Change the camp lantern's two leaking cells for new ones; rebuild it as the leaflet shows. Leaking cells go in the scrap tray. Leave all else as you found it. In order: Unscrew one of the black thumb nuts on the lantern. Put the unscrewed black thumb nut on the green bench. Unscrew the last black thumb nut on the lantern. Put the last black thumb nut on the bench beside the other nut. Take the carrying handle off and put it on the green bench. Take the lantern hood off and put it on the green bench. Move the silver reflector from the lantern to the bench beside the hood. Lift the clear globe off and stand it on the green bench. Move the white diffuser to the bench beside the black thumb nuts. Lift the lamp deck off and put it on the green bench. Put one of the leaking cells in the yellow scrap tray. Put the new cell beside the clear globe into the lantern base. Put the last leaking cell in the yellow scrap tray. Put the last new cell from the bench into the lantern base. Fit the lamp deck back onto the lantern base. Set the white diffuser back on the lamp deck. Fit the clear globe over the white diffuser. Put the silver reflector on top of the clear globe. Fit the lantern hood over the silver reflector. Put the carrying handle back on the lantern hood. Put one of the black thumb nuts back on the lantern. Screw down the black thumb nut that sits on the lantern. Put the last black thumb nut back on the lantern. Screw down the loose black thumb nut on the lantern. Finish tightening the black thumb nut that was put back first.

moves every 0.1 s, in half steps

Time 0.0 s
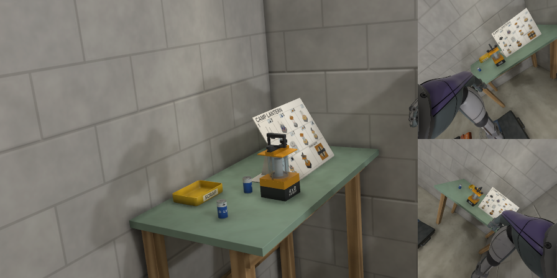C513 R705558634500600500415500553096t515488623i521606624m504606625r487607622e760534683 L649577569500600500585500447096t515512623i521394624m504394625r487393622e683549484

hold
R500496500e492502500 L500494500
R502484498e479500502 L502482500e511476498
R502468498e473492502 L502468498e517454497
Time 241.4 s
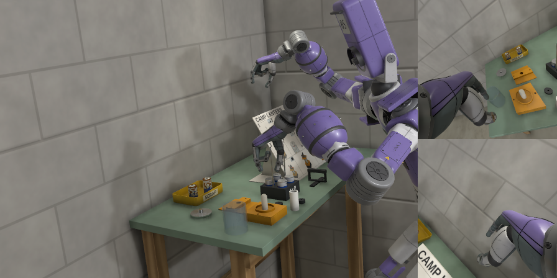C513 R547562746468594512412466531028t516517624i515577626m506544574r490540566e626576770 L537607599499600501594501465020t515477624i515428626m506457574r490459566e594604541

hold
L500504500500500500500
hold
hold
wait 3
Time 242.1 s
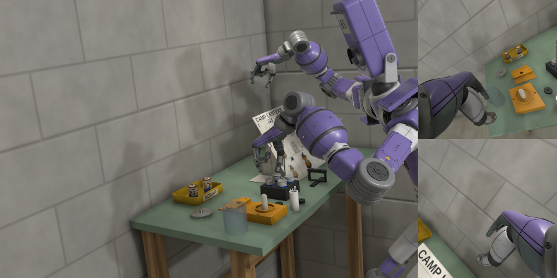C513 R547562746468594512412466532028t516517624i515577626m506544574r490540566e626576770 L537607599499600501594501465020t515477624i515428626m506457574r490459566e594604541

L498502510500502500500
L495508523500506500500
L493526543500512500500
L491546560500516500500
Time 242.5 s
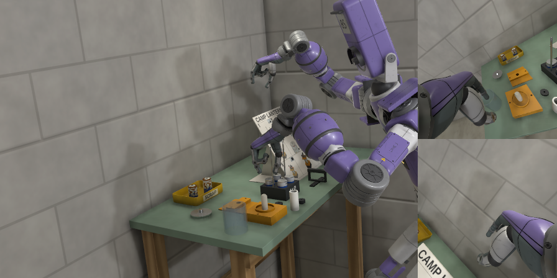C513 R547562746468594512412466532028t516517624i515577626m506544574r490540566e626576770 L536611606500600501591501459020t515477624i515428626m506457574r490459566e592606543

L489560569498518500500
L489566571498520500500
L491570572500520500500
L491564560500518500500
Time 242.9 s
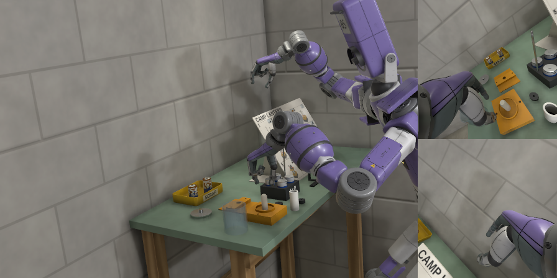C513 R547562746468594512412466532028t516517624i515577626m506544574r490540566e626576770 L534625621500600500584500446020t515477624i515428626m506457574r490459566e588613552

L495552542500514500500
L497538526500508502500
L498520510502504502500
L500508502
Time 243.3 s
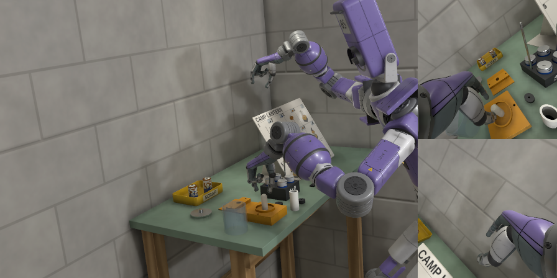C513 R547562746468594512412466532028t516517624i515577626m506544574r490540566e626576770 L533632626500600500581500441020t515477624i515428626m506457574r490459566e588618555

L500502500500500500500
hold
hold
L500514500t500498500i500503499
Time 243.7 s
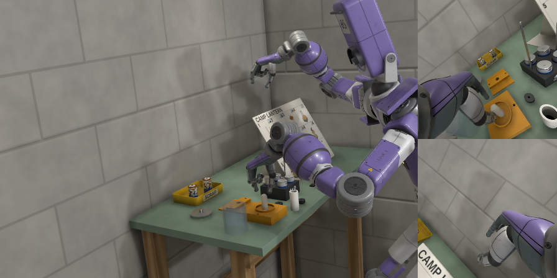C513 R547562746468594512412466532028t516517624i515577626m506544574r490540566e626576770 L533633626500600500581500441020t515477624i515428626m506457574r490459566e588618555

L502528500t500493499i500508498m500500499r500500499
L502532500t500498500i500502500m500499500r500501500
L502526500500502500500t500495499i500505499m500500499r500500499
L500516500t500502501i500498501m500500501r500500501
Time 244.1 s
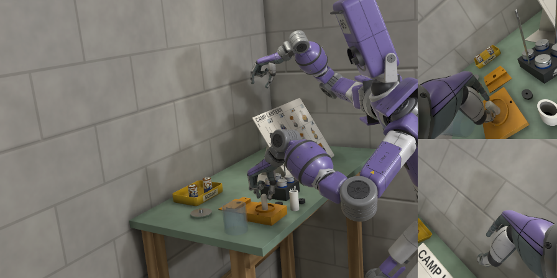C513 R547562746468594512412466532028t516517624i515577626m506544574r490540566e626576770 L533639626500600500581500441012t515472624i515434625m506457573r490460565e590620555

hold
hold
Lt500497500i500502500
Lt500493500i500505500
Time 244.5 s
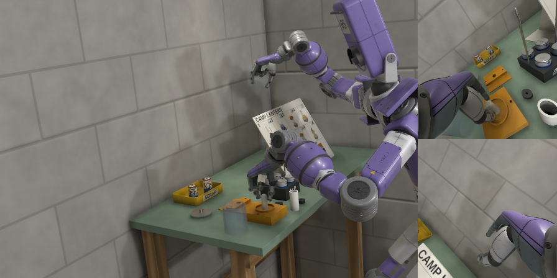C513 R547562746468594512412466532028t516517624i515577626m506544574r490540566e626576770 L533639626500600500580500441013t515473625i516433626m506457574r490460567e591621555

Li500505500
Lt500495500i500505500
Lt500494500i500506500
Lt500497499i500503499
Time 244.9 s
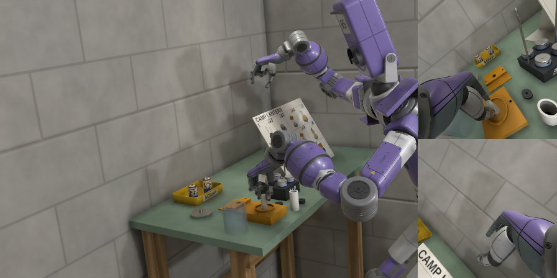C513 R547562746468594512412466532028t516517624i515577626m506544574r490540566e626576770 L533639626500600500580500441006t515468625i515437626m506457574r490460566e591621555

Lt501492497i501508497m500500499r500500498
Lt501487495i502513495m500500497r500500497
Lt501485495i502514495r500500497
Li502513496m500500497r500500497
Lm500500497r500500497
Lt501490497i502509497m500500497r500500497
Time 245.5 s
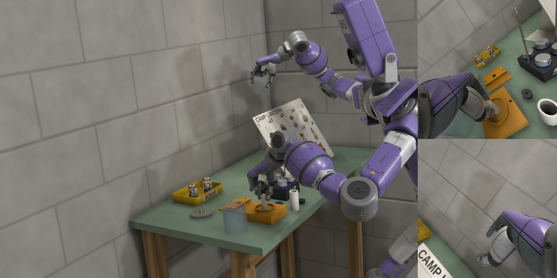C513 R547562746468594512412466532028t516517624i515577626m506544574r490540566e626576770 L533639626500600500580500441005t515468624i515438625m506456570r490460562e591621555

Lt500494499i501506499m500500497r500500497
L500498500t501493498m500500497r500499497
L500486500t501492498i501508498m500500497
L500470500m500500497r500499498
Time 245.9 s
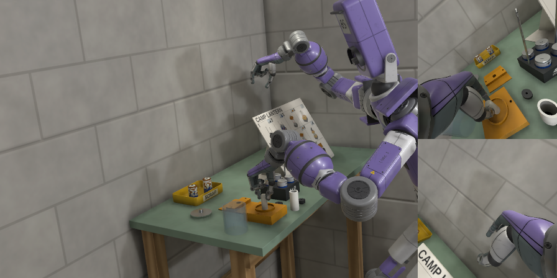C513 R547562746468594512412466532028t516517624i515577626m506544574r490540566e626576770 L533638626500600500580500441006t515468624i516437626m507456566r490459558e590620555

L500446500m500499498r500499499
L500424500t500491497i501509497m500499498r500499499
L500404500t500489497i501510497r500499499
L502396502t501487496i502512496
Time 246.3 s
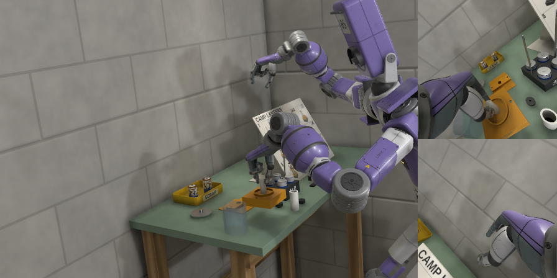C513 R547562746468594512412466532028t516517624i515577626m506544574r490540566e626576770 L533622626500600500580500441006t515468624i515438625m507455564r490458557e584613557

L502398509t501486496i502514496m500500499
L505398517500498500500t502484495i503515495
L512402531t502482494i503517494e459426528
L519408547e463406521
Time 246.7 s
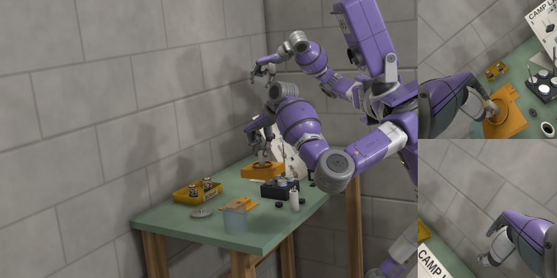C513 R547562746468594512412466532028t516517624i515577626m506544574r490540566e626576770 L534601630500600500581500441005t515467624i516438626m507455563r490457556e575600562

L524420562t502483494e468404528
L527430573e471412541
L532442582e475422552
L532452589e480426557
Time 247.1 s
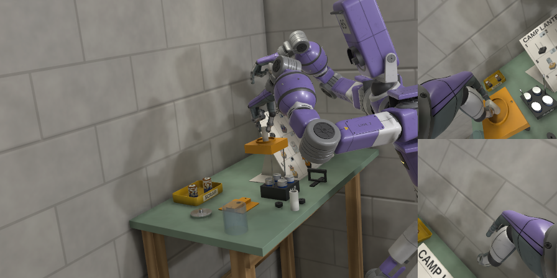C513 R547563746468594512411466532028t516517624i515577626m506544574r490540566e626576770 L540585645500600499581500441005t515467624i516438626m507455563r490457556e569581571

L534456591e484432568
L536462591e486448577
L532478589e492454568
L531496584e501448551
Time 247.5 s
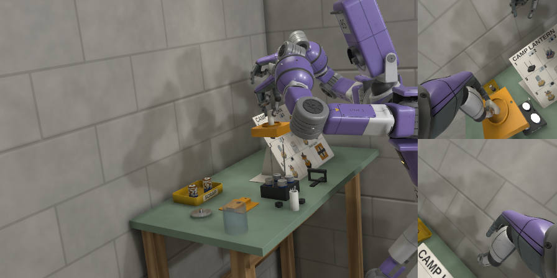C513 R547563746468594512411466532028t516517624i515577626m506544574r490540566e626576770 L548578665500600499581500441005t515467624i516438626m507455563r490457556e566568586

L525526565e504464531
L516552542e498500518
L508554522
L503542507
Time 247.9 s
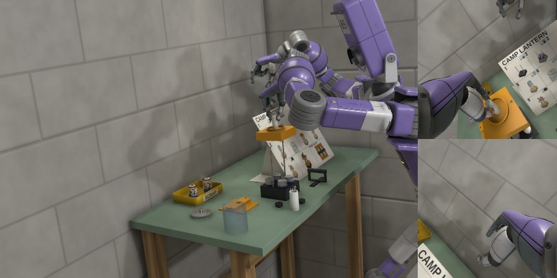C513 R547562746468594512412466532028t516517624i515577626m506544574r490540566e626576770 L552586676500600499581500441005t515467624i516438626m507455563r490457556e566565591

L500522500
L500508498
L500502500500498500500
hold
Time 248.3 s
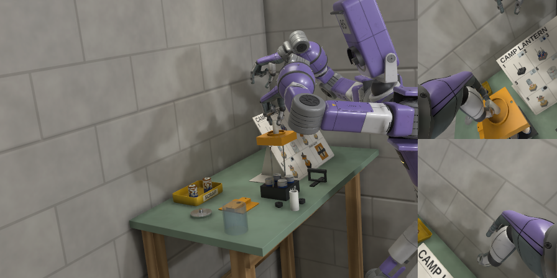C513 R547562746468594512411466532028t516517624i515577626m506544574r490540566e626576770 L552589676500600500581500442005t515467624i516438626m507455563r490457556e566567591

hold
hold
L501500496503498503500
L502506492505494505500t503483495
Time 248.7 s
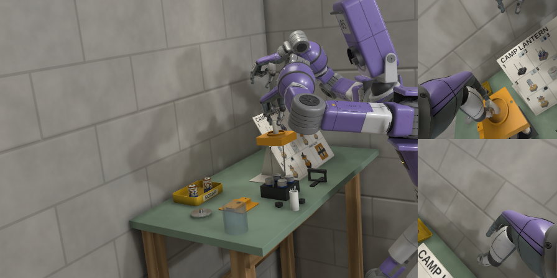C513 R547562746468594512412466532028t516517624i515577626m506544574r490540566e626576770 L552589676499600500582500442005t515467624i516438626m507455563r490457556e566568590

L501522494
L500536498
L500540500
L500532500
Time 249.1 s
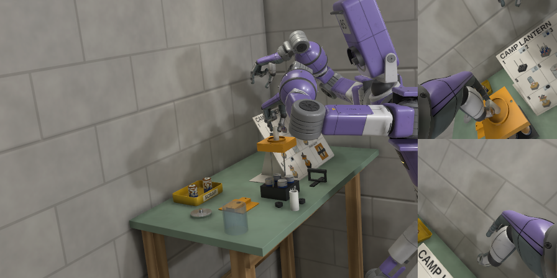C513 R547562746468594512411466532028t516517624i515577626m506544574r490540566e626576770 L552596675497600502583503444005t516467624i516438626m507455563r490457556e565572589

L500520500
L500508500
hold
hold
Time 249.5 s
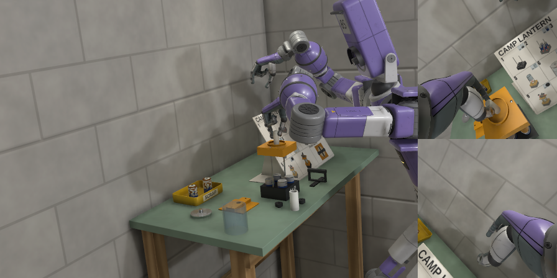C513 R547562746468594512412466532028t516517624i515577626m506544574r490540566e626576770 L552599675497600502583503444005t516467624i516438626m507455563r490457556e565573588

hold
L500502500
L500504500498504500500
L500508500
L500510500
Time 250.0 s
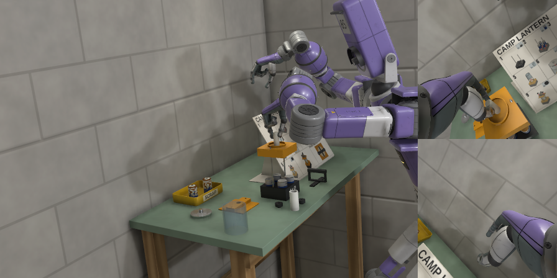C513 R547562746468594512412466532028t516517624i515577626m506544574r490540566e626576770 L552600675498600501582502443005t516467624i516438626m507455563r490457556e565574588

L498506498
hold
L500500498
L502500498
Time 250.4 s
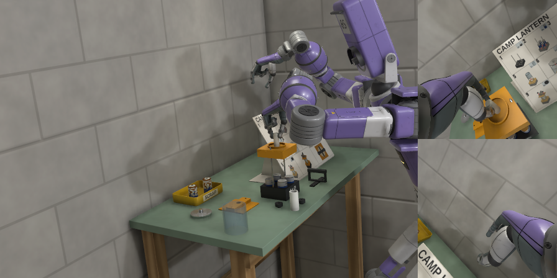C513 R547562746468594512412466532028t516517624i515577626m506544574r490540566e626576770 L552600675498600501582503443005t516467624i516438625m507455563r490457556e565575588

L502502500
L501502504
L499502504
L496500499
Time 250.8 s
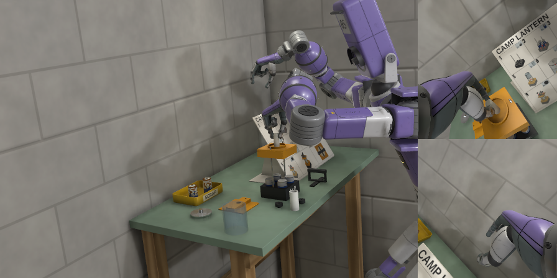C513 R547562746468594512412466532028t516517624i515577626m506544574r490540566e626576770 L552601675498600501582503443005t516467624i516438625m507455563r490457556e565575588

hold
L499502496
L502502498
L504500501
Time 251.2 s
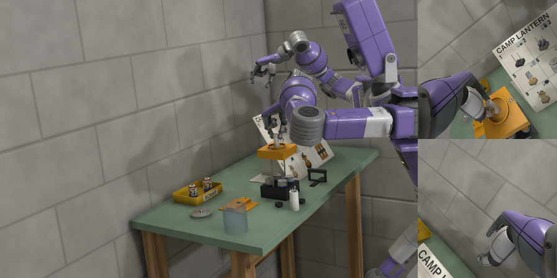C513 R547562746468594512411466532028t516517624i515577626m506544574r490540566e626576770 L552601675498600501582503443005t516467624i516438625m507455563r490457556e565575588

hold
L502500502
L500502502
L498502500
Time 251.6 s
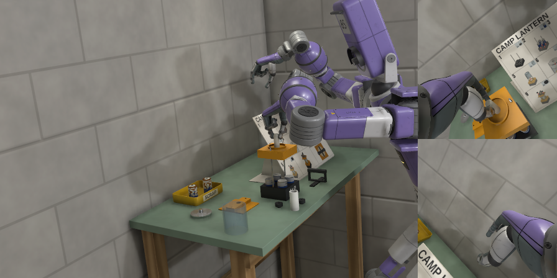C513 R547562746468594512412466532028t516517624i515577626m506544574r490540566e626576770 L552601675498600501582503443005t516467624i516438625m507455563r490457556e565575588

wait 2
L500500500
hold
L500504500
L500524500
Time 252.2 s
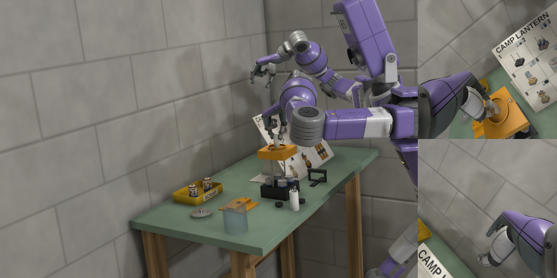C513 R547562746468594512412466532028t516517624i515577626m506544574r490540566e626576770 L552602675497600501582503443005t516467624i516438625m507455563r490457556e565576588

L500550500498500500500e500520492
L500572500
L500582500
L500584500
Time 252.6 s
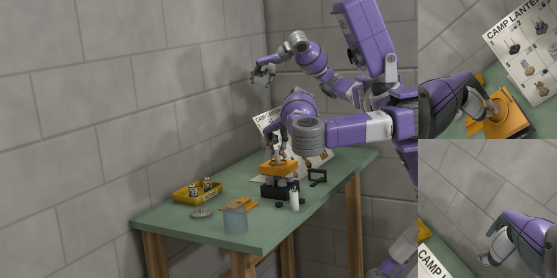C513 R547562746468594512411466532028t516517624i515577626m506544574r490540566e626576770 L552618675498600500582502443005t516467624i516438625m507455563r490457556e565583587

L500574500
L500554500
L500530500
L500512500
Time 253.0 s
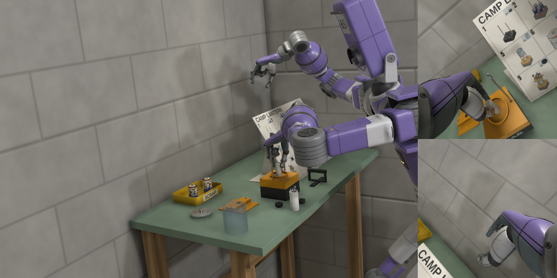C513 R547562746468594512412466532028t516517624i515577626m506544574r490540566e626576770 L551628675498600500582502443005t516467624i516438625m507455563r490457556e566590586

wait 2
L500504500t502487496i501513496
Lt500496499i500504499
Lt500501500i500499500
Lt500501500
Lt500502500i500498500
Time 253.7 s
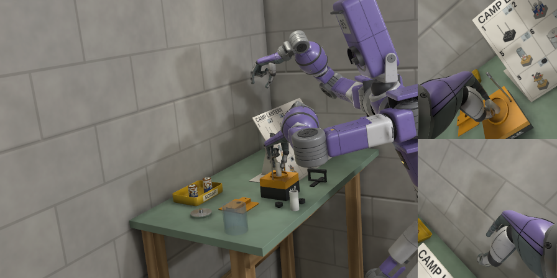C513 R547562746468594512411466532028t516517624i515577626m506544574r490540566e626576770 L551629675498600500582502443008t516469625i516436626m507455563r490457556e566591586

Lt500502500i500498500
Lt500506500i500495500m500500502r500501501
Lt500506500m500501506r500501505
Lm500502507r500502506
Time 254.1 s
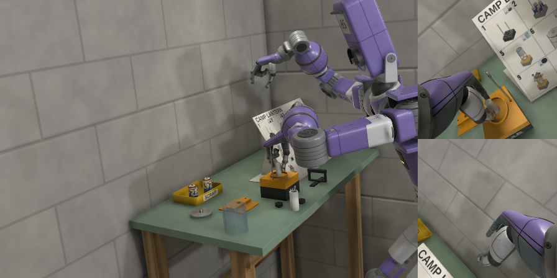C513 R547562746468594512412466532028t516517624i515577626m506544574r490540566e626576770 L552629675498600500582502443015t515474625i516432626m507456565r490458558e566591586

Li499499500m500501507r500502506
Lm500500505r500501505
L500498500m500500502
L500494500m499500502
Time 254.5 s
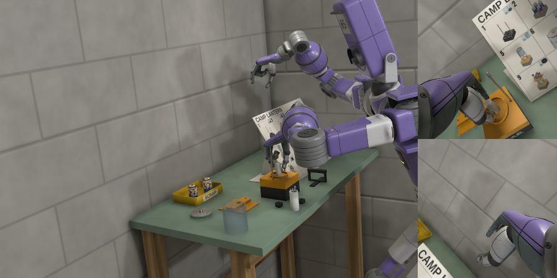C513 R547562746468594512412466532028t516517624i515577626m506544574r490540566e626576770 L551629675498600500582502443017t515476625i515431626m507457572r490460565e566591586

L500478500
L502458500t500502500i500498500e496470499
L500430500500502500500t500507500i500493500m500499501e495452503
L500404498
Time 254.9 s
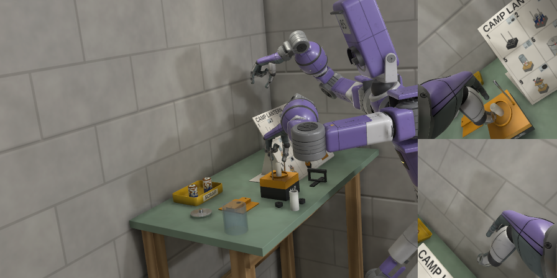C513 R547562746468594512411466532028t516517624i515577626m506544574r490540566e626576770 L552619675498600500582502442021t515478625i515428626m506457574r490460566e565585586

L502394490
L505400478498500498500
L507428457
L512460435
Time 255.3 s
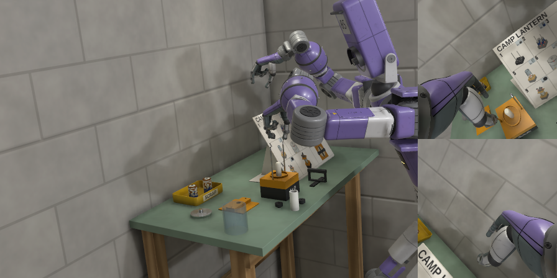C513 R547562746468594512412466532028t516517624i515577626m506544574r490540566e626576770 L553599670498600500581501442027t515483625i515424626m506456574r490460566e566574583

L513500417e520506416
L516532405
L516556405
L513570417500502498500
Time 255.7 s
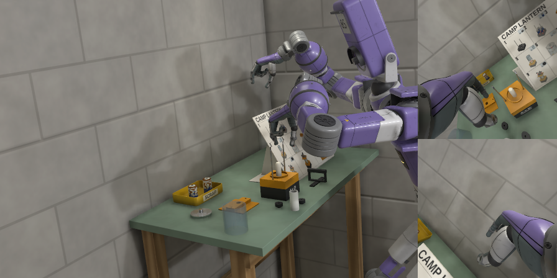C513 R547562746468594512411466531028t516517624i515577626m506544574r490540566e626576770 L556604651498600500581502442027t515483625i515424626m506456574r490460566e572579564

L512584433
L510594445498500498500
L506600462e539550453
L505598477
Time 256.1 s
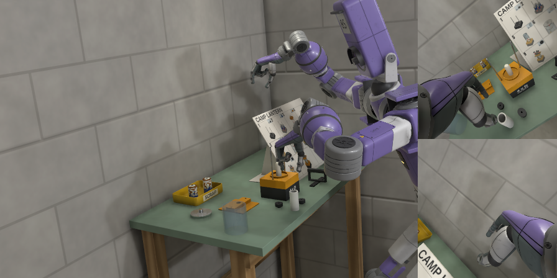C513 R547562746468594512411466532028t516517624i515577626m506544574r490540566e626576770 L558624639499600500581501442028t515483625i515424626m506456574r490460566e581591550

L502574488
L501550496
L500528500
hold
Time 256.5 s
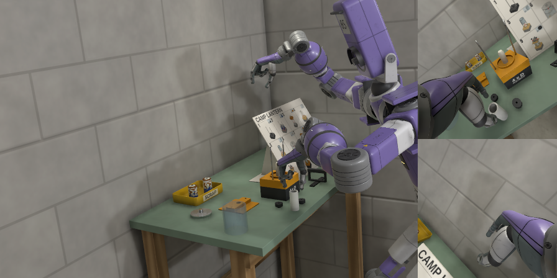C513 R547562746468594512412466532028t516517624i515577626m506544574r490540566e626576770 L558636637499600500581500442028t515483625i515424626m506456574r490460566e585598548

hold
hold
L500516500500502498500t500496499i500503499
L502534500t500491499i500508499m500500498r500500499
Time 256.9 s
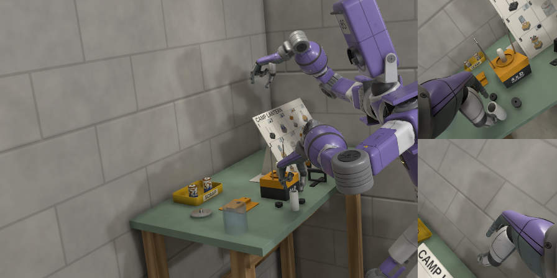C513 R547562746468594512412466532028t516517624i515577626m506544574r490540566e626576770 L559638637500600500581500441024t515480624i515426625m506456574r490460566e585599547

L502536500t500496500i500503500m500500499r500500501
L502528500t500502500i500499500m500500501r500500501
L500514500m500500501
hold
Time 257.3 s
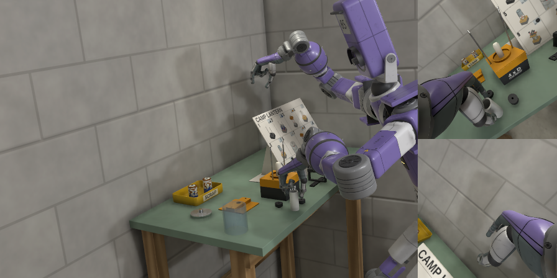C513 R547562746468594512412466532028t516517624i515577626m506544574r490540566e626576770 L559643637500600500581500441024t515480624i515426625m506456574r490460566e586602547

hold
Lt500498500i500501500
Lt500495500i500504500
hold
Lt500496500i500503500
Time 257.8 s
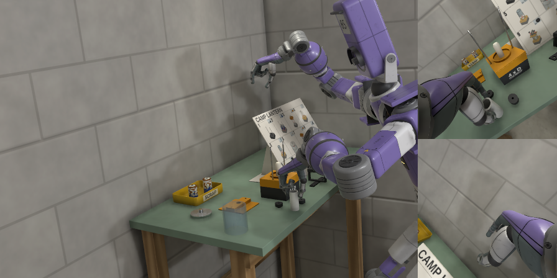C513 R547562746468594512412466532028t516517624i515577626m506544574r490540566e626576770 L559643637500600500581500441018t515476624i515429625m506456574r490460566e586602547

Li500503500
Lt500497500i500503500
Li500503500
Lt500497500i500503500
Lt500499500i500501500
Lt500493498i500507498m500500498r500500498
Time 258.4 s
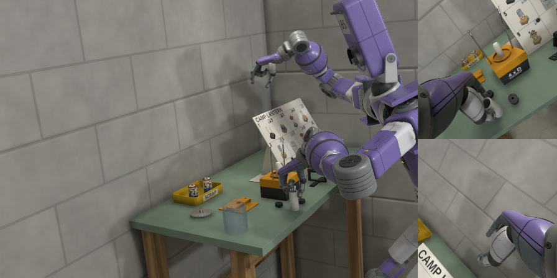C513 R547562746468594512412466532028t516517624i515577626m506544574r490540566e626576770 L559643637500600500581500441014t515474624i516432625m506456574r490460566e586602547

Lt501488497i501512497m500500497r500500497
Lt501487496i502513496m500500497r500500497
Lt501487497i502514497m500500497r500500497
Lt501487497m500500497r500500497
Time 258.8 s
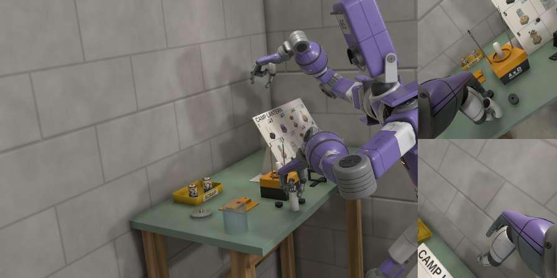C513 R547562746468594512412466532028t516517624i515577626m506544574r490540566e626576770 L559643637500600500581500441012t515472624i516434625m506456570r490460562e586602547

Lt501491498i501509498m500500497r500500497
Lt500495499i500505499m500500497r500500497
Lm500500497r500499497
Lt500494499m500500497
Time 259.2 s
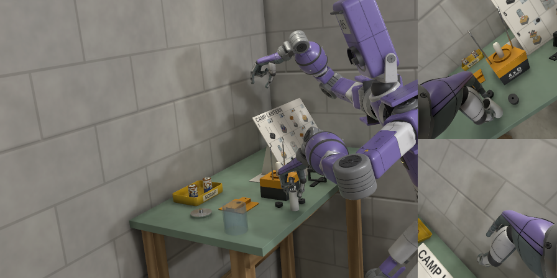C513 R547562746468594512412466532028t516517624i515577626m506544574r490540566e626576770 L559643637500600500581500441013t515473624i515433625m506456566r490459558e586602547

L500488500t501493498i501507498m500499498
L500472500t501491498i501508498m500499498r500499499
L500448500
L500426502r500499499e483454505
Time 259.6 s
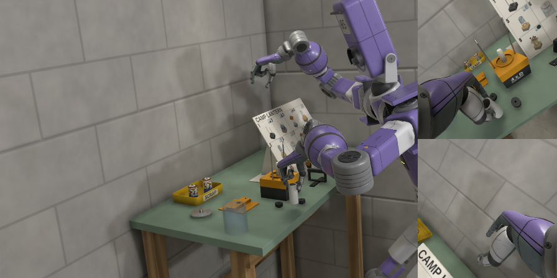C513 R547562746468594512412466532028t516517624i515577626m506544574r490540566e626576770 L559635637500600500581500441013t515473624i515433625m506455563r490458557e585599547

L501410504r500499499e479446510
L506400509e476442517
L514404521500498500500t500491498i501509498e467444532
L523414538t500489497i501511497e459446547
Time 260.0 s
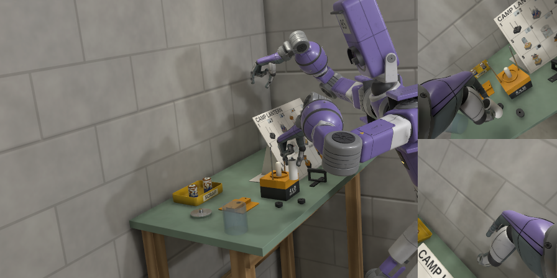C513 R547563746468594512411466532028t516517624i515577626m506544574r490540566e626576770 L561614640500600500581500442013t515472624i515433625m506455563r490457556e580587551

L533436558t501487497i502513497e454452572
L537460575t501485496i502515496m500500499e451464586
L526478587t501487497i502513497e455470599
L505486593t501486497i502515496
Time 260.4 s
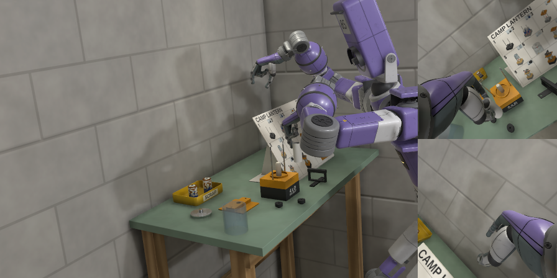C513 R547562746468594512412466532028t516517624i515577626m506544574r490540566e626576770 L567606657500600500581500442012t515472624i515434625m506455562r490457556e570578569

L469490588t502484496i503516495
L443494576t501485496i502514496
L432504561t501483495i502516495
L437516548t502482494i503518494
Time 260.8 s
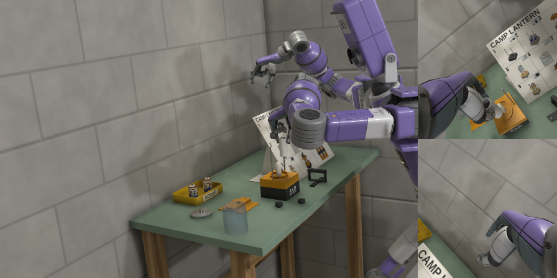C513 R547562746468594512412466532028t516517624i515577626m506544574r490540566e626576770 L556606673501600499581499442012t515472624i515434625m506455562r490457556e565577585

L457528530i503518494
L481530512
L494522501t502485496i502515496
Lt501490498i501509498r500500499
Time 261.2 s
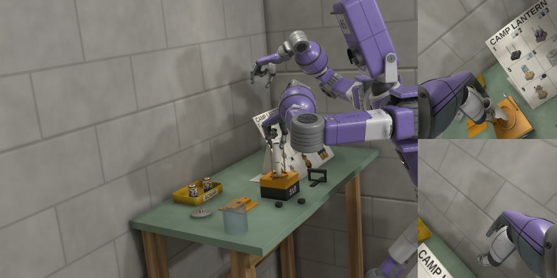C513 R547562746468594512412466532028t516517624i515577626m506544574r490540566e626576770 L551611676500600500581500442012t515472624i516434625m506455562r490457556e565580588

L498502500t501492498i501507498
Li500508498
hold
hold
